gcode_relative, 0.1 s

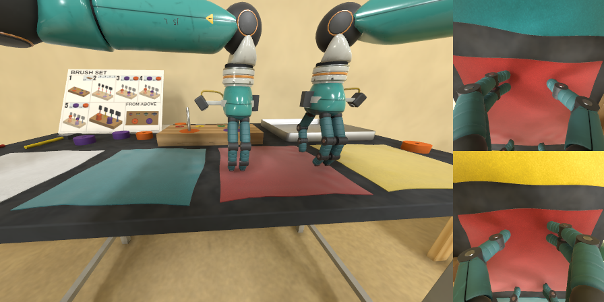R 523 -200 29, 1 1 -100, -100 -7 -1, 59, tips 0 -39 145, 12 37 147, -12 37 147. L 510 -20 22, 1 2 -100, 100 5 1, 59, tips 0 39 145, 12 -37 146, -12 -37 146. Base. Head 0 20. Camera 192 0 152, 94 0 -34, 0 -100 0

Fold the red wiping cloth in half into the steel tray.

T1 G91 G1 X0.0 Y0.1 Z-1.1 A0.0 B0.0 C0.0 S59.7
T2 G91 G1 X0.0 Y0.1 Z-1.8 A0.0 B0.0 C0.0 S59.1
